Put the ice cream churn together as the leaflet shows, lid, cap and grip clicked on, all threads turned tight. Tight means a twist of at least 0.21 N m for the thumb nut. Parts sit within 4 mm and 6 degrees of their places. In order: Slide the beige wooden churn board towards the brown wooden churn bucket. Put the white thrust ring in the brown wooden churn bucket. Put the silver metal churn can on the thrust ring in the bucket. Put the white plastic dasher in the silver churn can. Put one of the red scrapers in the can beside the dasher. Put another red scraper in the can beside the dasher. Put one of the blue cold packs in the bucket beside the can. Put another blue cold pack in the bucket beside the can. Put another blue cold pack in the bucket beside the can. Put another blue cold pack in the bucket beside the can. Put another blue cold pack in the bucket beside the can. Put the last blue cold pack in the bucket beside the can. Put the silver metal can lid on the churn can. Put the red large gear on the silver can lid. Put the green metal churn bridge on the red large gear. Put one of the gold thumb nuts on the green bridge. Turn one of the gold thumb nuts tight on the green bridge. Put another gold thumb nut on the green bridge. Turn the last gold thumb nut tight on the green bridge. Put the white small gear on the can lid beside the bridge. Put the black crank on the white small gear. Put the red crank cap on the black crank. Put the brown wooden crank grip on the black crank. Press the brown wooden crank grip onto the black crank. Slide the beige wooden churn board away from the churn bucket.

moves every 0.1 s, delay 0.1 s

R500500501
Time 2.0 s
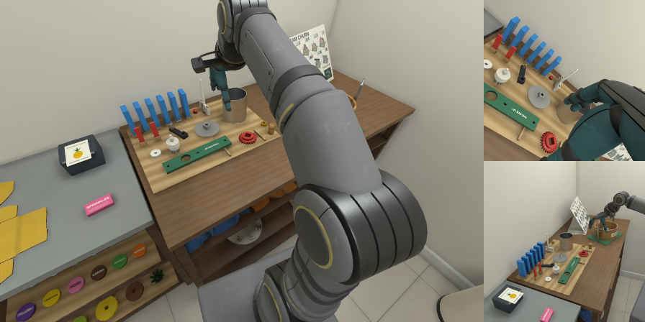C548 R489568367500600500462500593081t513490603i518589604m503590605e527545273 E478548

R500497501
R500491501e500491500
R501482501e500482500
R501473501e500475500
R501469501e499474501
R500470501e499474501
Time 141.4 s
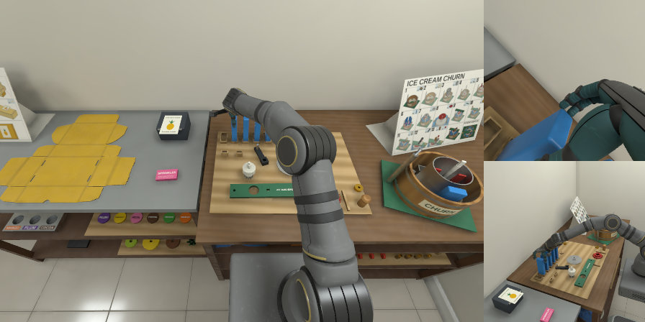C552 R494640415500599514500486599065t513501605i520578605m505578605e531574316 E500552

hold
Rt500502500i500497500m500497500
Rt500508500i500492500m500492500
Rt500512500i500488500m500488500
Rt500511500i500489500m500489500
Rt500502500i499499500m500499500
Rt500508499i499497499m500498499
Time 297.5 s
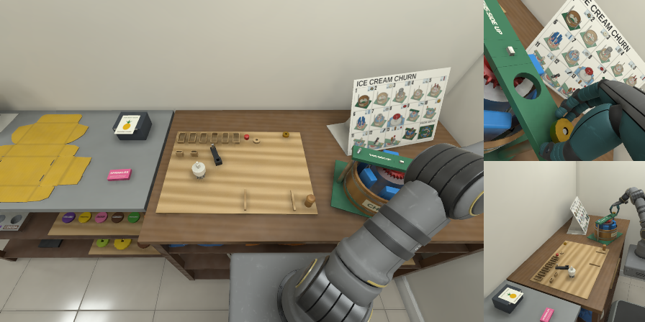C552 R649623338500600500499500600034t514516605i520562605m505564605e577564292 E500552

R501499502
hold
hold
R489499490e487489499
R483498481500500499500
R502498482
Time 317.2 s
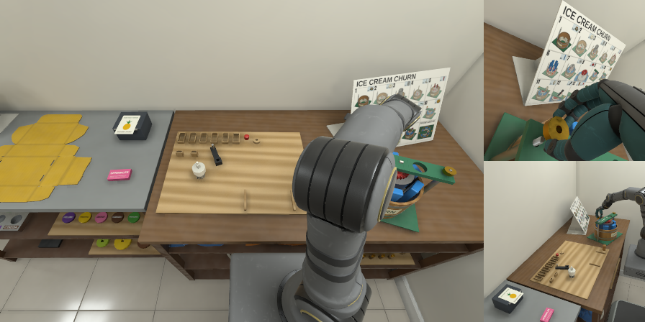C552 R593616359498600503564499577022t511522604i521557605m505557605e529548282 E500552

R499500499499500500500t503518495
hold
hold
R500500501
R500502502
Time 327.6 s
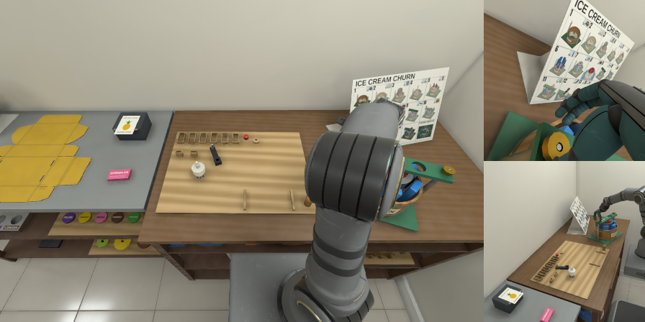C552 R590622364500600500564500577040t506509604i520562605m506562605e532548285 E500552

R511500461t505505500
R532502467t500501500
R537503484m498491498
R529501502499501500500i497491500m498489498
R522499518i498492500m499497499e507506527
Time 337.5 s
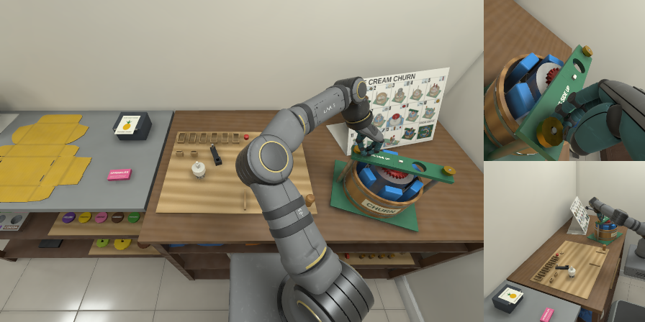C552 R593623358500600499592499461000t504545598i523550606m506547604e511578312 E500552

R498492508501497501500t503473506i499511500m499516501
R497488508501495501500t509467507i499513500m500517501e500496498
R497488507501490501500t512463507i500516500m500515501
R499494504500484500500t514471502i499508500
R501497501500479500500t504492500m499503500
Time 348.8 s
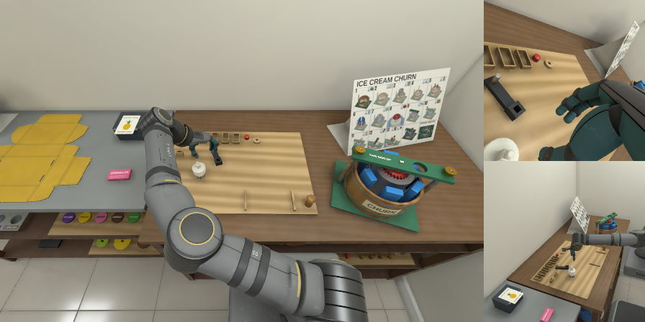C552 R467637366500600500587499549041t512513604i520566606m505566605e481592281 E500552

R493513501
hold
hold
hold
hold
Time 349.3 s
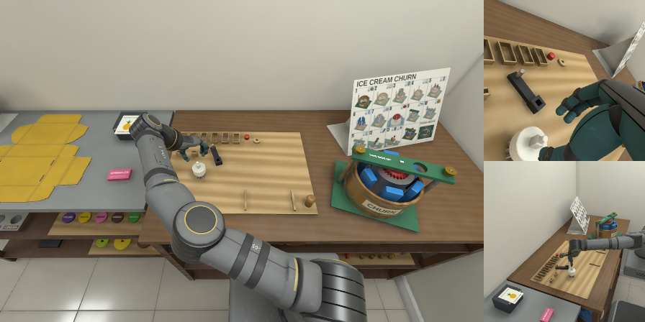C552 R461642367500600500586500551041t512513604i520566606m505566605e482596285 E500552

hold
hold
R502499500
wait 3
R502505500t501495500i500505499m500505500
R502510499t501489500i500511499m500511500
R502515498i500510500
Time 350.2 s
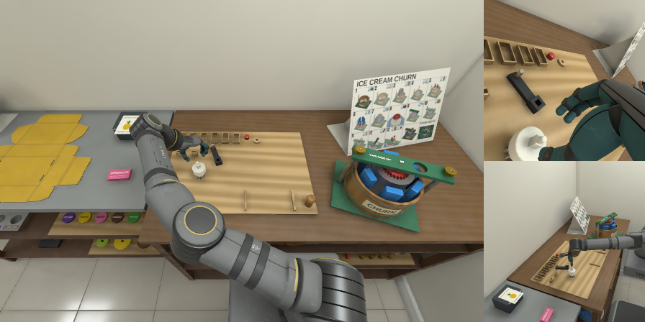C552 R461642367500600500586500551042t512512604i520567605m505567605e482595284 E500552

R502516498
R502518498e496511496
R502519499
R502520500
R502520500
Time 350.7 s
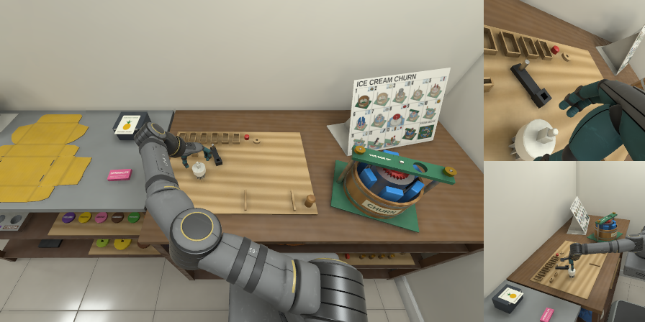C552 R462649366500600500586500551062t513502604i520577605m505577605e480599282 E500552

R501521500
R500520500
R501514500
hold
R501501501500500500500
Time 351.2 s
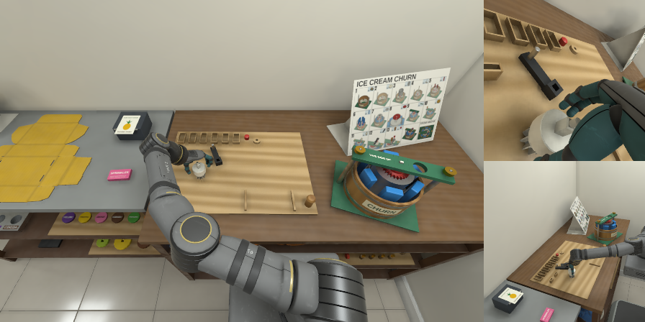C552 R462658366500600500586500551062t513502604i520577605m505577605e480603282 E500552

hold
hold
hold
Rt500505500i500497500m500497500
Rt500511500i500492500m500491500
Rt500513500i500488500m500488500
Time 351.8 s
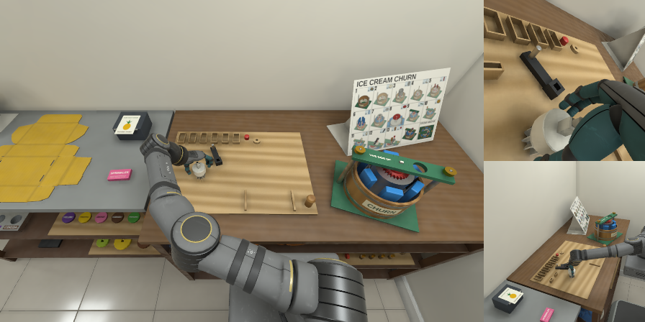C552 R462659366500600500586500551061t513503604i520576605m505576605e480603283 E500552

Rt500506500i500490500m500490500
Rt500504500i500495500m500495500
Ri499499500m500499500
Rt500512499i499497499m500497499
Rt501519497i499493499m500493498
R501499500t501520497i499492499m500492498
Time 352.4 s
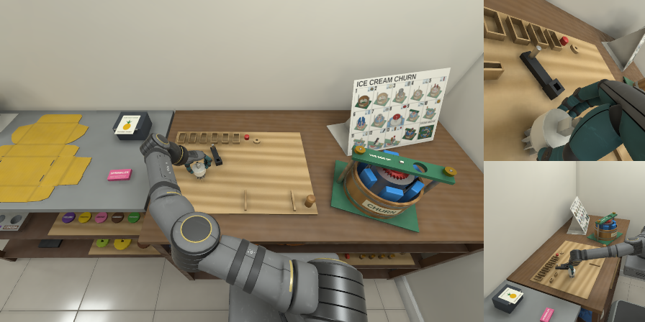C552 R462659366500600500586500551042t513512604i520567605m505567605e480603283 E500552

R501494500t501520497i499489499m500490498
R501489500
R501484500t501519496
R501484500
R501489500
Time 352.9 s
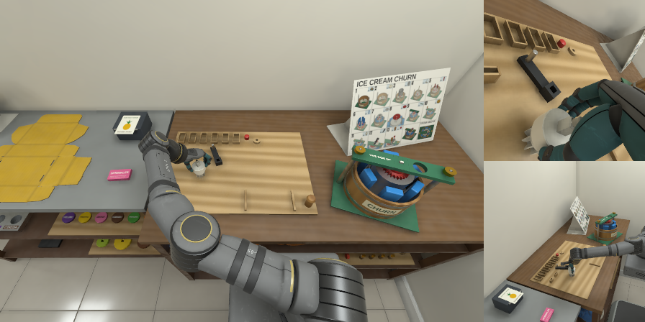C552 R462655366500600500586500551041t513513605i520566606m505566605e480602282 E500552

R501494500
hold
hold
hold
R508491501
R517481503
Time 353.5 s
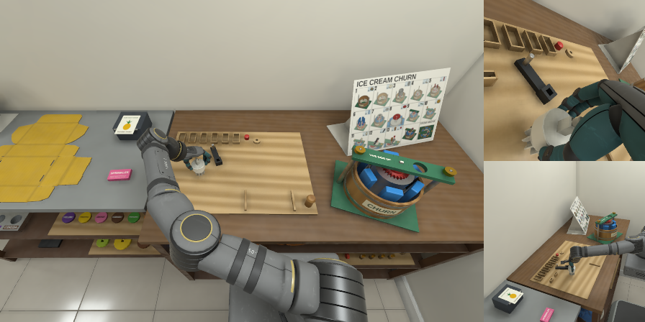C552 R462653366500600500586500551041t513513604i520566606m505566605e480600282 E500552

R528466505
R536457506500499500500
R540451507e504474491
R542449507
R542449507
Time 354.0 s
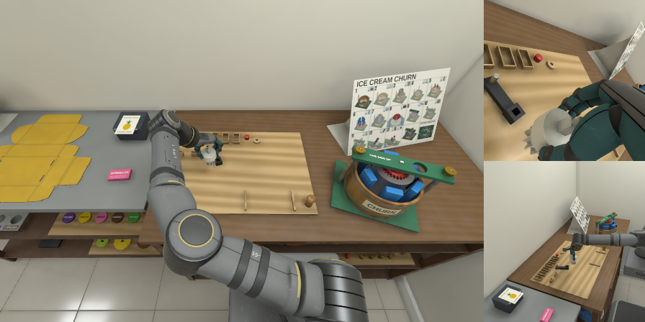C552 R473639368500600500586500552041t513513604i520566606m505566605e481591279 E500552

R543449507
R543449507
R543449507t503520496
R543449507500499499500
R544449507
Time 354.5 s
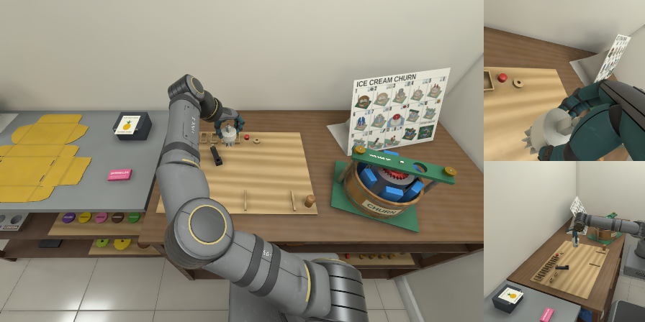C552 R493615371500600500586500552041t513513605i520566606m505566605e485580278 E500552

R545452506e516480508
R549456505e517481507
R554467501e515482503
R560479498500499500500e514482498
R564490495e513483495
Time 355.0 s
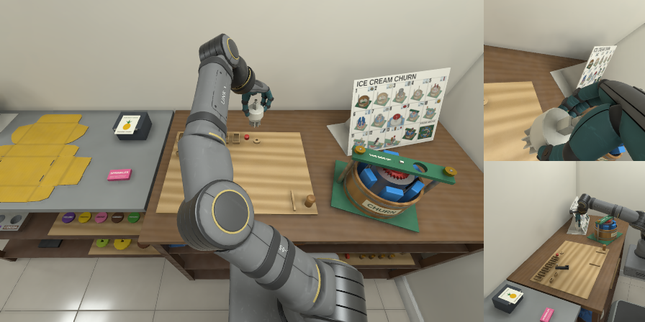C552 R511597373500600500585499553041t514513605i520566606m505566605e493570281 E500552

R566496493e513484495
R567498492e514485497
R566500492t500520496
R566500492500500500500
R566500492500499500500
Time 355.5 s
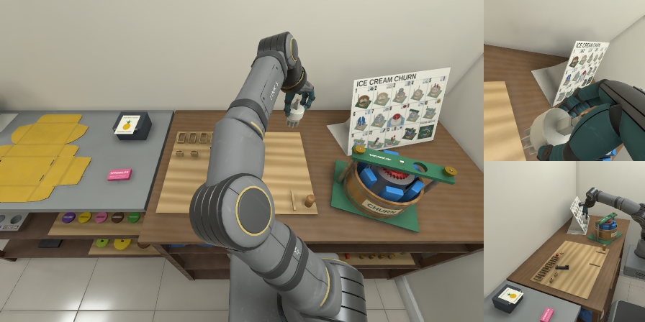C552 R542595370500600500585500553041t513513605i520566606m505566605e499563280 E500552

R567499492
R566499492
R566499493
R566500492
R566501491501499500500
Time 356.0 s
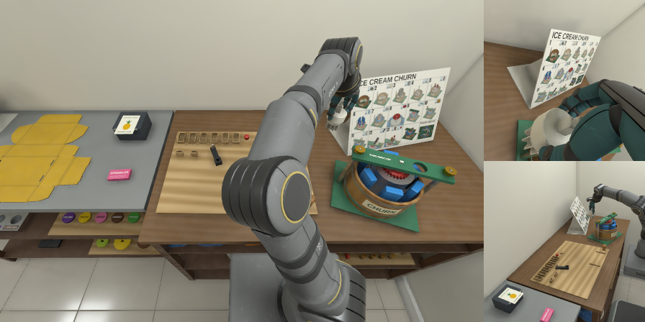C552 R567595367500600500584500554041t513513605i520566606m505566605e509556282 E500552

R565504488
R563508484
R561512480
R560515477500499499500
R559517475
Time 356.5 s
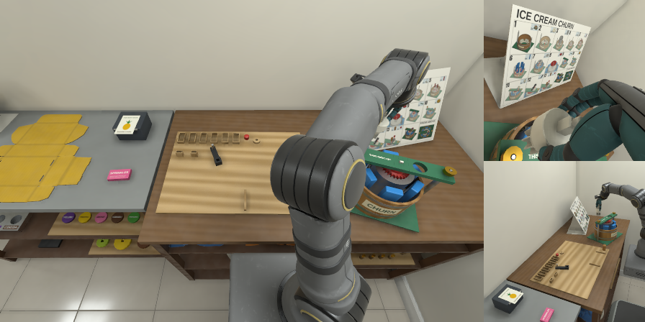C552 R598598360499600501584500555041t513513605i520566606m505566605e524551285 E500552

R558518475
R557518475e531498506
R557518475e532501510
R556518475501499500500e532504511
R546517480e528505510
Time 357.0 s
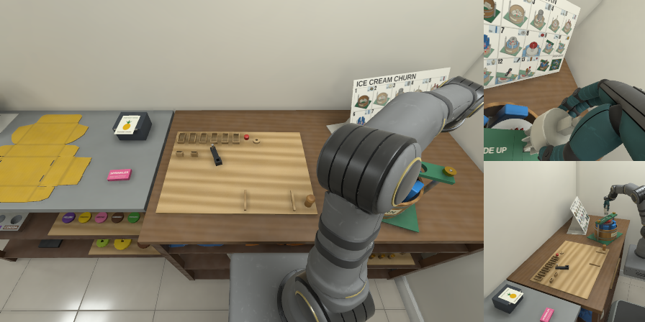C552 R623606349500600500583500556041t513513605i520566606m505566605e538549287 E500552

R533514486
R517509493
hold
hold
hold
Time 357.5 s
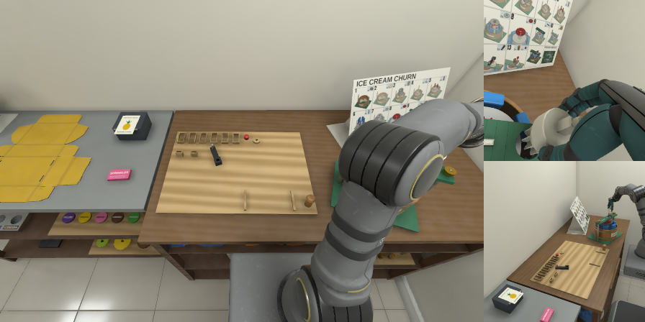C552 R634611344500600501582500557041t513513604i520566606m505566605e546551290 E500552

hold
hold
Rt503520496
R499500500
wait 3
R500500501
R500502500
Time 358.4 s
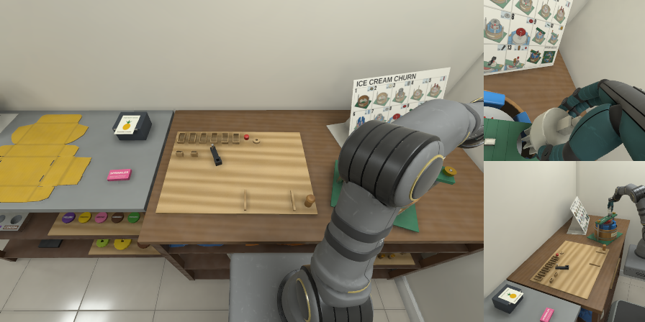C552 R634611344500600501582500557041t514513605i520566606m505566605e546551290 E500552

R500504500499501501500
R500506499
R500506499t500520496m499490498
R500505500
R500505500
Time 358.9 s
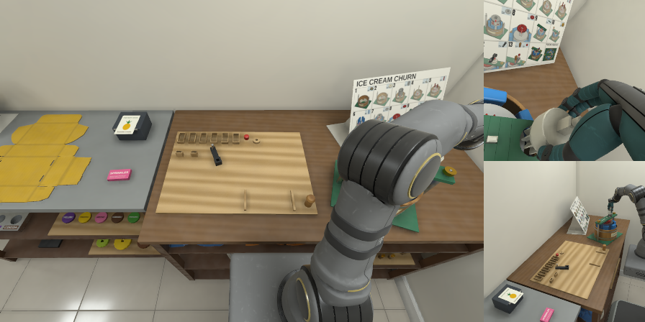C552 R633613344499600500583501556041t514513605i520566606m505566605e546551291 E500552

R500505501
R500505500
R500505500
R500506500
R500507501
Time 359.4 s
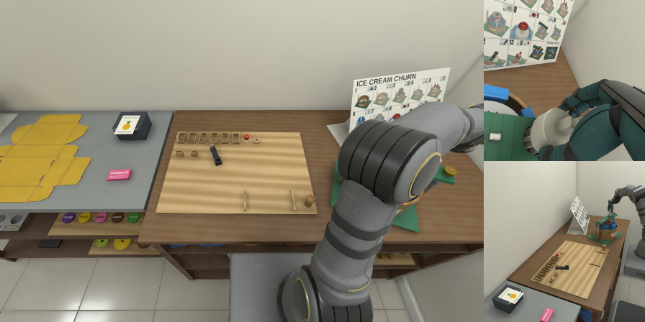C552 R633615344499600500583501556040t513513605i520566606m505566606e546551291 E500552

R500507501
R500506500
R501506500
R501506500
R500506500
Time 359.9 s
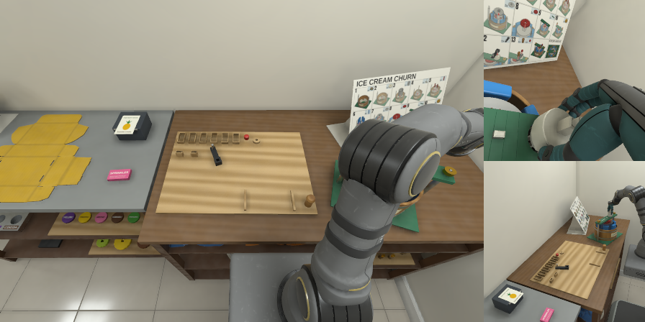C552 R634618344499600500583501556040t513513605i520566606m505566606e547551292 E500552

R499506501
R500507500
R500507500
R500506500
R500504500
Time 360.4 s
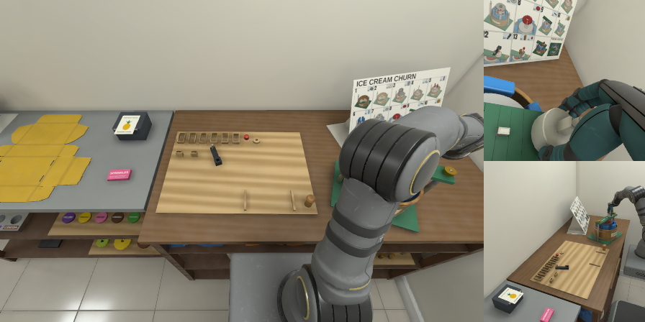C552 R633622344499600500583501556040t513513605i520566606m505566606e547552292 E500552

hold
hold
R500498501
R500495501
R500492501
R500490500500502500500
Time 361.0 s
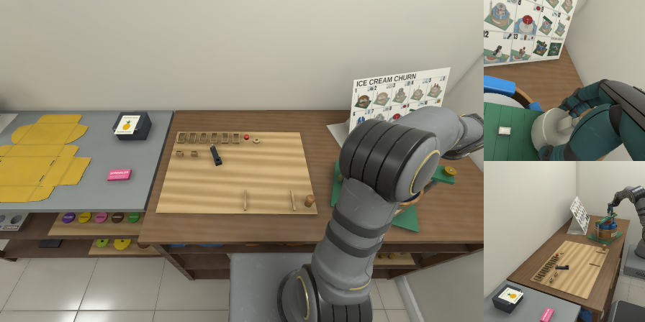C552 R633621344499600500583501556040t513513605i520566606m504566606e547552292 E500552

R500492500500508500500
R500495500500515500500
R500497501500521500500
R500498501500523500500
R500499501500523500500
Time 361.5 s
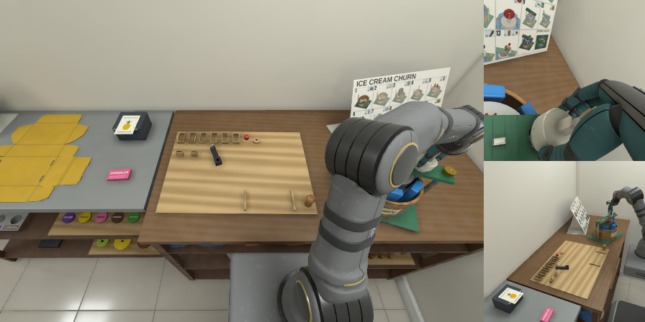C552 R633619344499600501592501540040t513513605i520566606m504566606e544553295 E500552

R500500500499523500500
R500500500499523499500
R500499501499523499500
R500500501500523499500e491525525
R500500500500523500500
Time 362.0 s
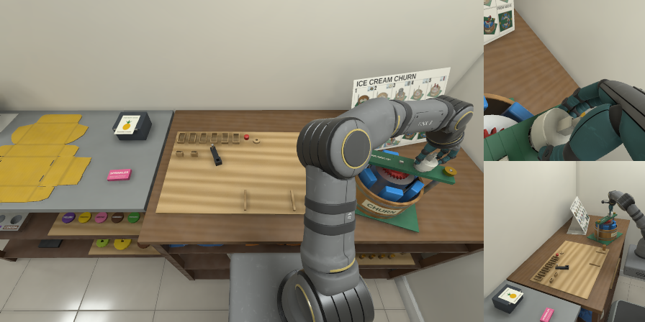C552 R633618344500600500600500506040t513513605i520566606m504566606e537561306 E500552

R500500500500523500500
R500499500500523500500
R500500500500523500500
R501500500500523500500
R501500500499523500500
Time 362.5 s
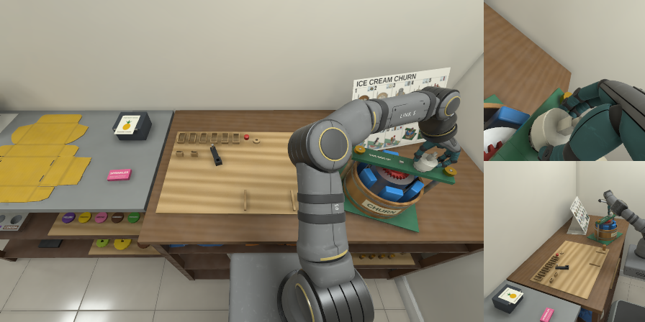C552 R633618344500600501596500471040t513513605i520566606m504566606e536571314 E500552

R500500500499523500500
R500500500500523500500
R500500500500522500500
R500499500500516500500
R500499500t500520495m501490497
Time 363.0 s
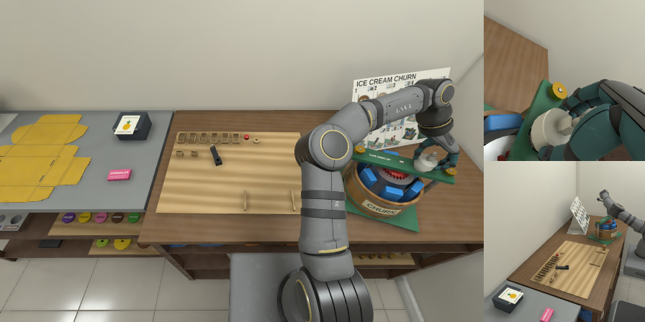C552 R633619344500600501582500443040t513513605i520566606m504566606e541579319 E500552

hold
hold
hold
R501500500
R501502500499501500500
